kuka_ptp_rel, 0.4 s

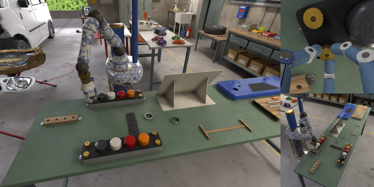R joints 43 34 11 110 -7 39 -72, 415 -236 67, -2 4 -100, 72 69 1, 17, tips 0 -18 146, 16 5 146, -11 11 145. Torso joints 585. Base. Camera 1300 -69 700, -81 16 -57, 19 98 1

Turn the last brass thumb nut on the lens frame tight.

PTP_REL {A1 0.22, A2 -0.84, A3 0.18, A4 -0.16, A5 0.21, A6 1.03, A7 -0.23}
GRIP(19.1)
SET_thumb({thumb_x -1.0, thumb_y -25.8, thumb_z 14.2})
SET_index({index_x 34.3, index_y 9.6, index_z 22.3})
SET_middle({middle_x -19.0, middle_y 28.8, middle_z 20.0})
